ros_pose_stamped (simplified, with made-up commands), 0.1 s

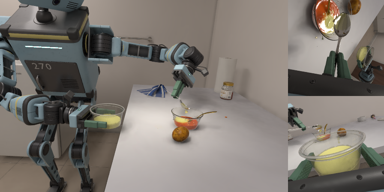R 459 352 792, 11 99 0, 99 -11 0, 103. L 313 612 852, 52 -41 -75, 43 -64 64, 7. Camera 1107 474 1074, -96 1 -28, -1 100 5
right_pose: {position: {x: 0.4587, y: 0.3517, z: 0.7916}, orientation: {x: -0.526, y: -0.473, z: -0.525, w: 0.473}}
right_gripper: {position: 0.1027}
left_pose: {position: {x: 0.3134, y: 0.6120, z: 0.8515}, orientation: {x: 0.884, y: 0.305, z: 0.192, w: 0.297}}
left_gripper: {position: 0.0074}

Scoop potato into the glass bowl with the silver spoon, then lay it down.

right_pose: {position: {x: 0.4586, y: 0.3515, z: 0.7919}, orientation: {x: -0.526, y: -0.472, z: -0.526, w: 0.473}}
right_gripper: {position: 0.0972}
left_pose: {position: {x: 0.3124, y: 0.6113, z: 0.8543}, orientation: {x: 0.913, y: 0.269, z: 0.218, w: 0.217}}
left_gripper: {position: 0.0003}
